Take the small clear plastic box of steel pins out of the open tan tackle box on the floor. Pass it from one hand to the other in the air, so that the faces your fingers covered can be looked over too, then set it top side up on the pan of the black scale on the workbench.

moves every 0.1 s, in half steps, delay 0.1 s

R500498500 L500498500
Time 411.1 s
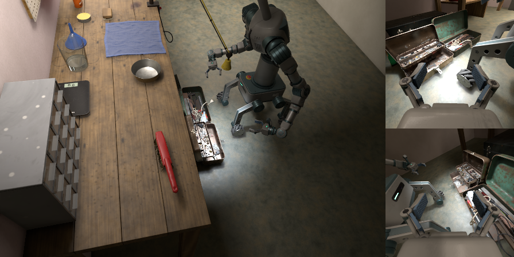C554 R565869657506521402405532501096e635827712 L632885548417527549552508585096e702812570

B500500495
B499501482
B498502465
B498503450
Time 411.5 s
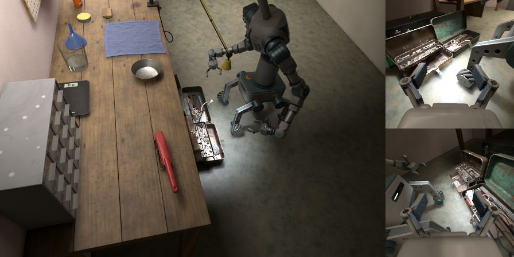C554 R566869662501521402406533506096e639827713 L628885549420527553557508582096e698812567

B498504440
B498504435
L502496501 B497504436
B497503443
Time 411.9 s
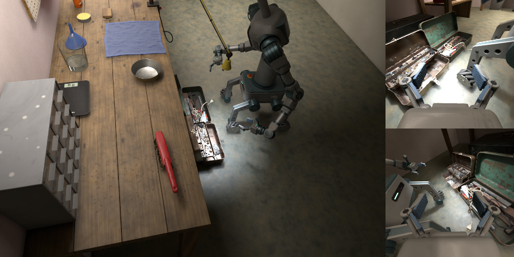C554 R572869676485521403408533521096e650827714 L614885554429527566570508571096e689812562

B498502455
B499501471
hold
hold
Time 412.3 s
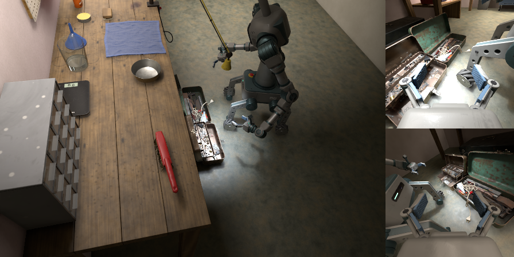C554 R578869685474521406411533532096e662827714 L606885560438527573577508563096e679812558

L500498500500500500460 B500500500
L499500502
L496504503499496497500
L490514506495490493500
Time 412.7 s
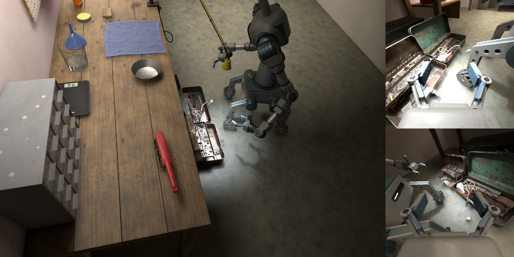C554 R578869685474521406411533532096e662827714 L606885560438527573577508563073e678812558

L482524509493486487500
L475536514491482482500
L469544516491476479500
L468548517489474478500
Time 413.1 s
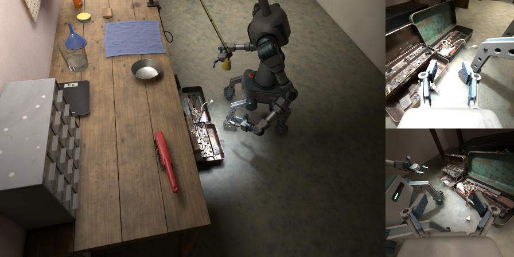C554 R578869685474521406411533532096e662827714 L601892562433538564570503571056e679813562

L467546516487474477500
L468548517488474476500
L469548516488474476500
L468548517488474476500
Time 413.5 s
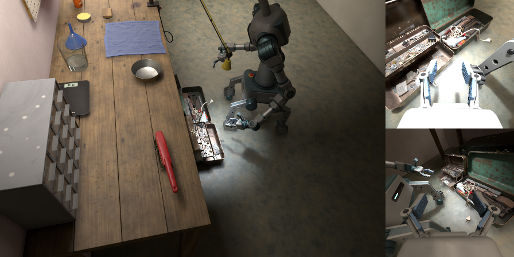C554 R578869685474521406411533532096e662827714 L594903566431555547555499583056e678815569

L468548517487474477500
L469548516487474477500
L472546515487474477500
L473538513490478481500
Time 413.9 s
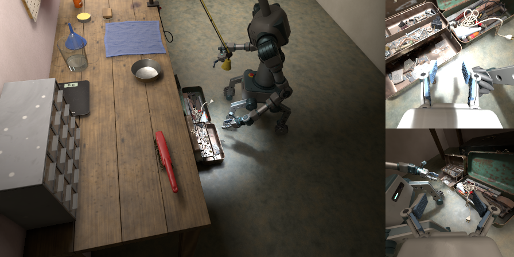C554 R578869685474521406411533532096e662827714 L587915570434570528538498592056e675819573

L479528509492482485500
L488516505496488491500
L496508503498494495500
hold
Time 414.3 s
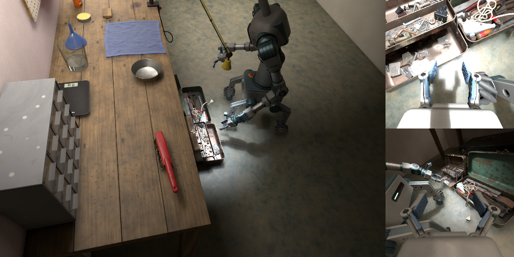C554 R578869685474521406411533532096e662827714 L583920572438577518527500596056e670822579

hold
L502498501
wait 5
L500496500
hold
hold
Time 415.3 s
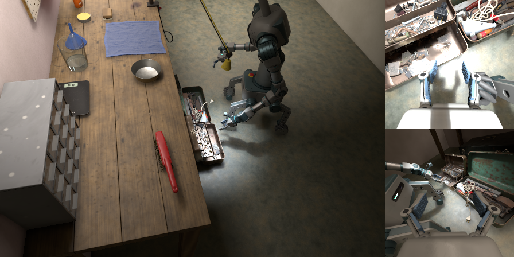C554 R578869685474521406411533532096e662827714 L583921572439577517527500596056e670822580

hold
L500498500499498497500
L498500499
L491504500499492493500
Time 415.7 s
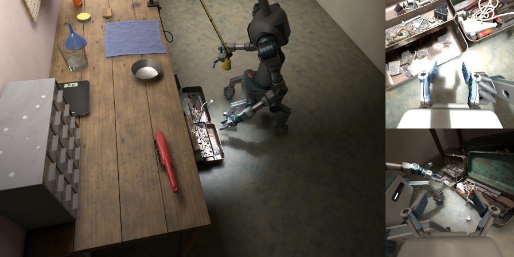C554 R578869685474521406411533532096e662827714 L583921572440578517526500596056e670822580

L486510502500486487500
L479514505499480481500
L478518502499476477500
L476520503500474475500e437516564
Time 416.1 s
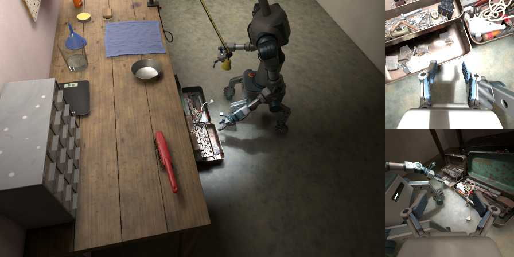C554 R578869685474521406411533532096e662827714 L579924572447584510515498599056e664824589

L476520503498474474500e436514550
L476520503498474474500e428512548
L475520505498474474500e421508547
L475522505499476477500e418508536
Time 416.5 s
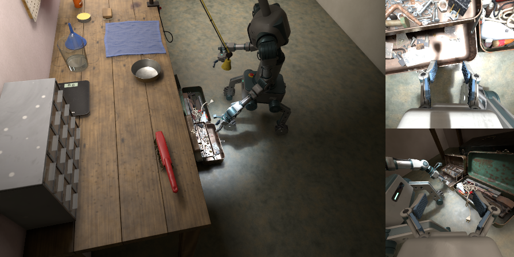C554 R578869685474521406411533532096e662827714 L574929573463593501496497600056e651828601

L476528503498478478500e419506521
L478540502499484484500e423508500
L479548501499488488500e428510483
L483550498e437508474
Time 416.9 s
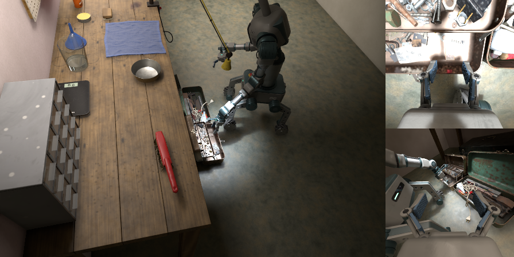C554 R578869685474521406411533532096e662827714 L569937574476597496481499598056e634829605

L486544497e448506470
L494528499
L498512499
L498502499
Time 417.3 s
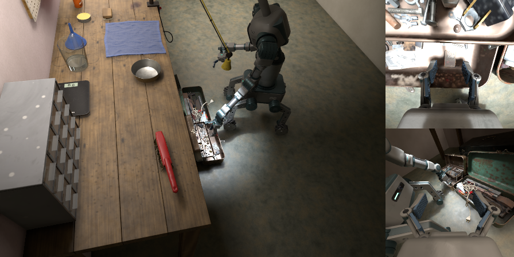C554 R578869685474521406411533532096e662827714 L566945574478597495480500598056e623830599

hold
hold
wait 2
L500500500
L498506499
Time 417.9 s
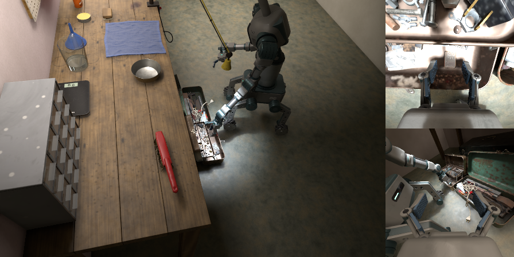C554 R578869685474521406411533532096e662827714 L566946574478597495480500598056e623830599

L495516497
L494524499502498501500
L492528498
L494526499
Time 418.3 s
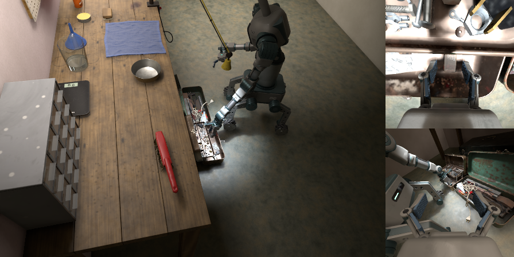C554 R578869685474521406411533532096e662827714 L565951573478597495479500598056e618831595

L494516499
L497508501
hold
hold
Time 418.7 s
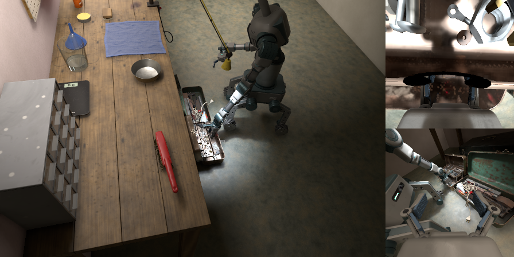C554 R578869685474521406411533532096e662827714 L564955573478597495479500598056e611830588

hold
L500496500500500500471
hold
hold
hold
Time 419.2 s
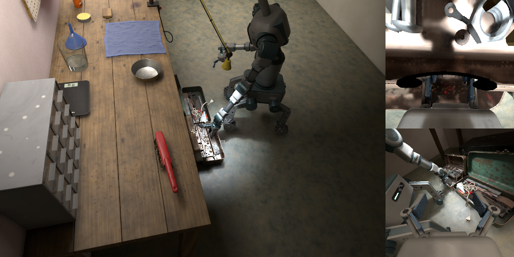C554 R578869685474521406411533532096e662827714 L564954573478597496479500598034e611830588

hold
hold
L503498499500500500496
hold
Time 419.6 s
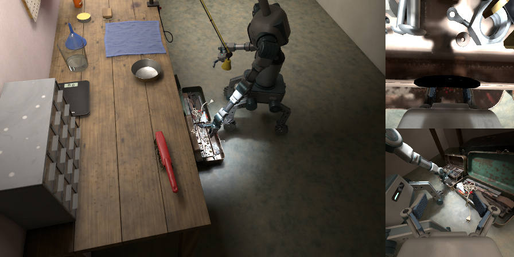C554 R578869685474521406411533532096e662827714 L564954573478597496479500598029e611830588

hold
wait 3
L503500499
hold
R501498498500500500472
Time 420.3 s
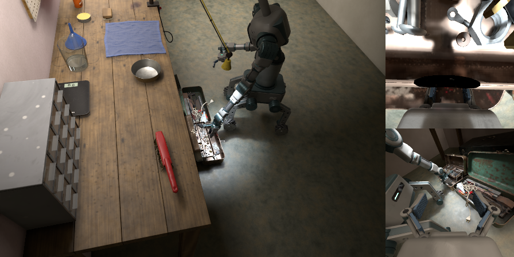C554 R578869685474521406411533532096e662827714 L564954573478597496479500598029e611830588

R500498496502500501500 L503496499
R497498492504500502500 L503492499e512502502
R494498481507500504500 L500480500e529504518
R493500467510502507500 L500464500e543504534
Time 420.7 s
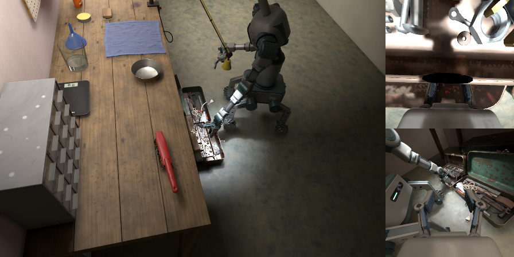C554 R577870684474523406411531532068e662827714 L564953573478598496479500598029e612831589

R488502449515502510500 L500444500
R483504437520502513500 L500426500
R480506426522502514500 L501412503
R479506424524502515500 L498406508501504503500
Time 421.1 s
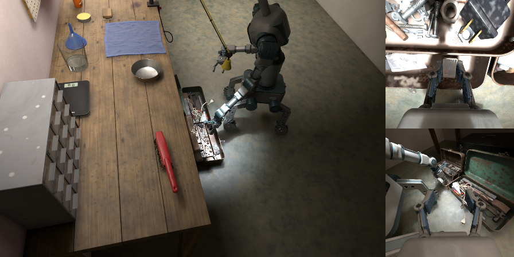C554 R574871672471532410409520537068e664827708 L564940573478597496479499598029e624831599

R478506421526502516500 L492408519503510506500e552488539
R478506421525502517500 L486412531504516509500e557492512
R478506421525504517500 L481420544507524513500e561498487
R480506422526504516500 L477428556511530517500e555500477
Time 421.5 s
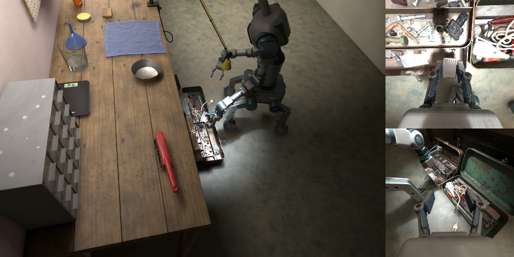C554 R569873655465543417408501540068e665828698 L562921578473596500488496599029e636828608

R480506422524502515500 L475432561513532518500e549502467
R478506421524502515500 L474432563513532518500e540502462
R478506421526502516500 L476432564513534518500e530500468
R477504423526502516500e490494450 L476432564512534520500e520500479
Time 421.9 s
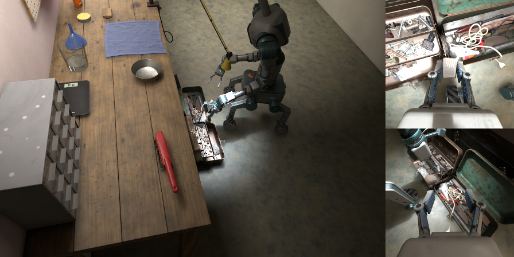C554 R564875638458553427410484540068e665827686 L556907591463592515511488599029e648828602

R479502428523502517500e485500472 L476432564513532518500e512502481
R482502436519502515500e484502483 L477434560511532517500
R486502450515502510500e485500481 L479442552510528516500
R490500463512502506500e487500486 L484454539509522514500
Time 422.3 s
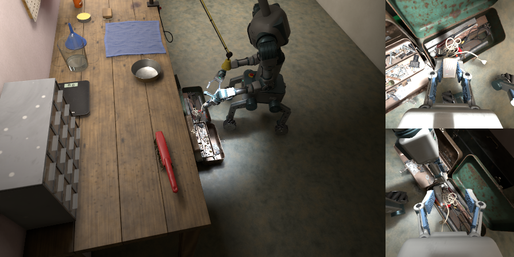C554 R560876622450559436413467537068e662826678 L551893604457584532536484592029e651828599

R496500478507502504500e490502497 L490470524507514508500
R500500491e493504505 L495484513
R501498498502500501500e495504506 L499492506502502501500
Re496502503
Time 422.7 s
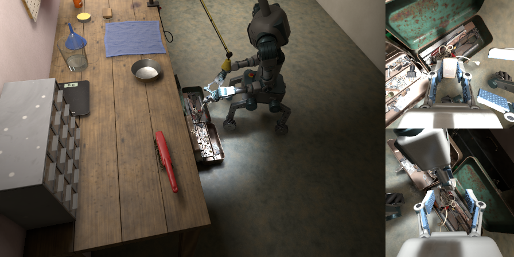C554 R559877618448561440414464536068e660826677 L549888609456581539544482588029e651828597

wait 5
R502496501
hold
R502496501
hold
hold
R499500497
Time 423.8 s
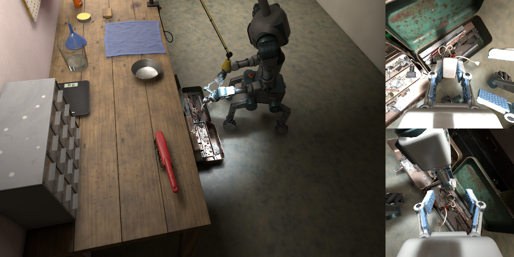C554 R559876618448561440414463536068e661826677 L549888609456581539544482588029e651828596

R494506490
R485514476497500501500
R479522467e459510497
R477530463e448512504
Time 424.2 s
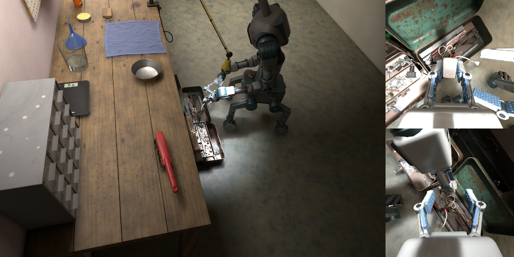C554 R557878616448561440414463536068e658827676 L549888609456581539544482588029e651828596

R473530466500500500492
R476524472
R484518478
R490510488
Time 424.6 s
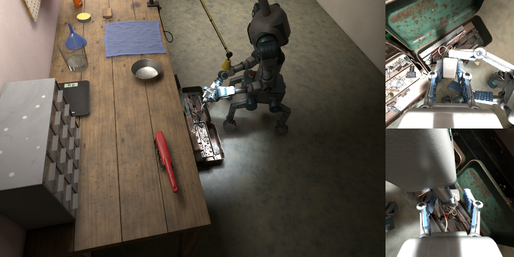C554 R551885608448560439414463536060e648828675 L549888609456581539544482588029e651828596

R496504495e482504509
R498498499
hold
hold
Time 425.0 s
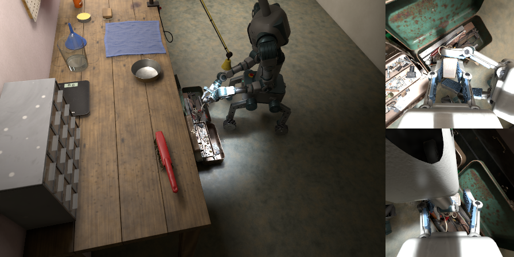C554 R550887606448561440414463537060e645829675 L549888609456581539544482588029e651828596

R500496500500500500483
hold
hold
hold
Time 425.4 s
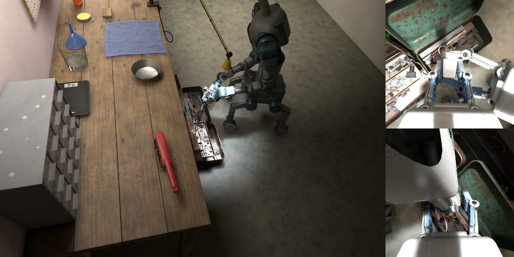C554 R550887606449561440414464536045e645829675 L549887609455581539544482588029e651828596

R499496502500500500496
hold
hold
hold
L503498499500500500517
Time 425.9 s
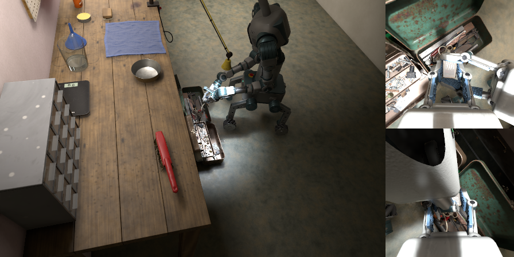C554 R550887606449561440414464536045e645829675 L549888609456581539544482588029e651828596

hold
hold
L499496502
L500494500
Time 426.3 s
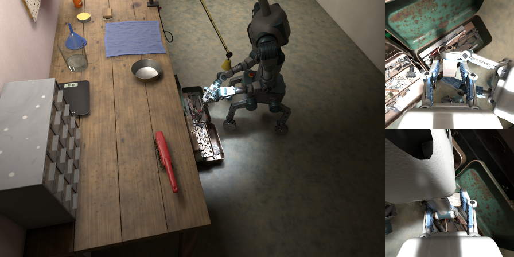C554 R550887606449561440414464536045e645829675 L549888609456581539544482588046e651828596

L503492499
L506484492
R504496502 L510474481
R509488509 L511468463499500502500
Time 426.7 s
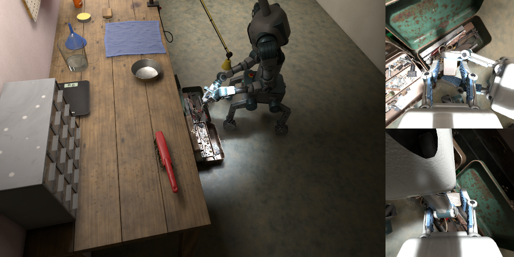C554 R550887606449561440414464536045e645829675 L550886608456581539544482588046e652828596

R515478519 L506470445
R521468538498504499500 L509480430498502504500
R524458558496510495500 L525494423494504508500
R519450576494516495500 L545504422491506513500
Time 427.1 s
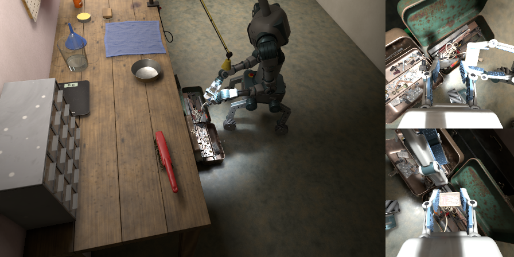C554 R553882612448561440415465538045e650828677 L552881595454580538546484588046e654828590

R507448590493524492500 L563512427490508515500
R501452598490530488500e544490507 L569516437490508515500
R499454601490532488500e537490503 L564514448490508515500
R496454602491534486500e531490496 L546508463492506511500
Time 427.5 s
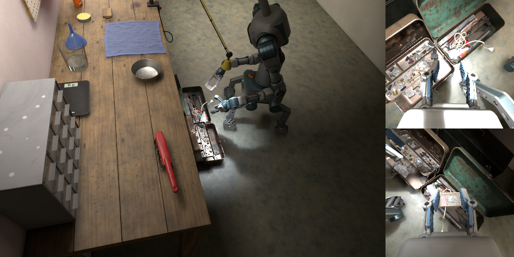C554 R555871634441562448422475558045e664826680 L567885578447577535552497585046e670822578

R495452604490534485500e523490490 L527504478
R495452604489534487500e515496506 L512500490498500504500
R495452604490534488500e508500520 L505498498499500502500
R495454604491534486500e501502512
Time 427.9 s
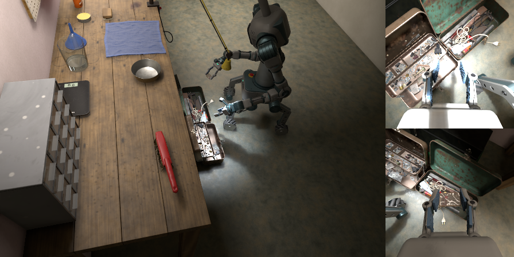C554 R554861656436565458437487576045e669825681 L571886575445576534553500585046e674819576

R496454602491534486500e495502497
R496458593490532488500e489502492
R496462577491526491500e483504493
R497472557495520493500e482506495
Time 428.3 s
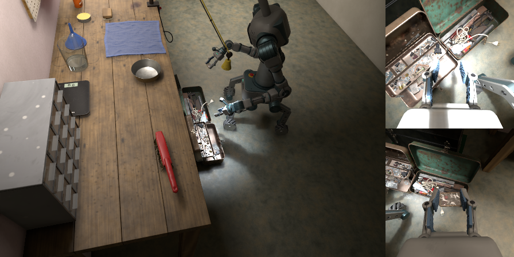C554 R553853674434568467453497588045e668825681 L571886575445576534553500585046e674819576

R498484533498512495500e486504497
R499492515
hold
hold
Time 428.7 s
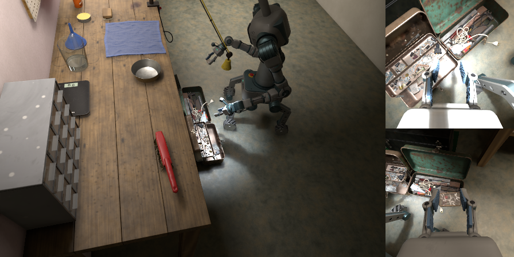C554 R553850680434569471459499591045e666825681 L571886575445576534553500585046e674819576

hold
hold
B500502501
B499506503
B497513506
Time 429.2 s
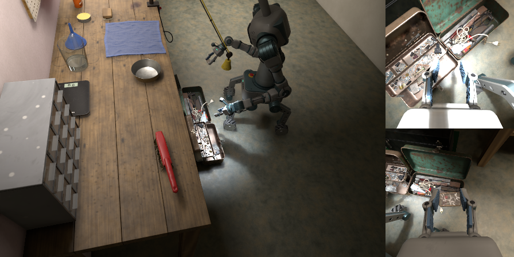C554 R553850679434569470458500591045e666825680 L571885574445577534553500585046e674819575

B496521509
B494529513
B493535516
B492541519
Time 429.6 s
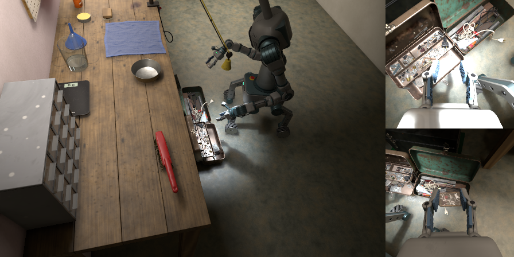C554 R553851666435569468456500590045e666825672 L575885562444577532550500586046e677819568

B491546522
B489551524
B488555526
B487560528
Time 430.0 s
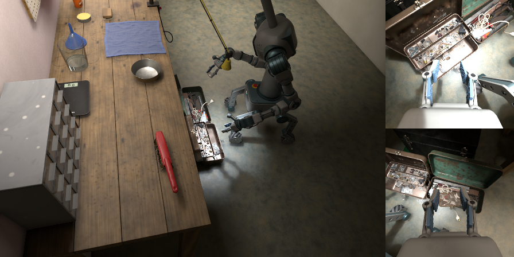C554 R555850633438569463449500586045e667825646 L584885531442576528543500590046e687819543

B486564530
B485566531
B485568532
L500498500 B485570533
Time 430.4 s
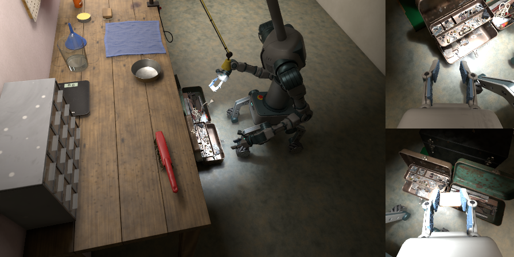C554 R560850594441569458441500581045e671825618 L600885495439576522535500594046e700819517

B485571533
B484571533
B484570533
B485568533
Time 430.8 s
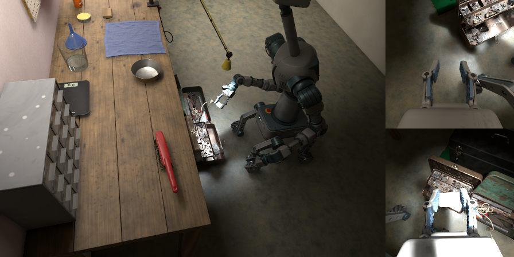C554 R569850558445569453434500575045e676825595 L617886463438576517526500596046e713819497

B486566531
B486563529
B487560528
B488555527
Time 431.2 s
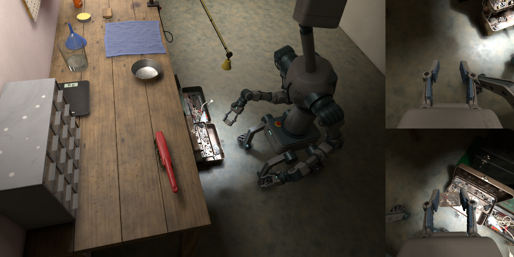C554 R582850521450569448428499569045e685825567 L638886431436576511517500598046e731819473

B489551524
B490545521
B492540519
B494533516
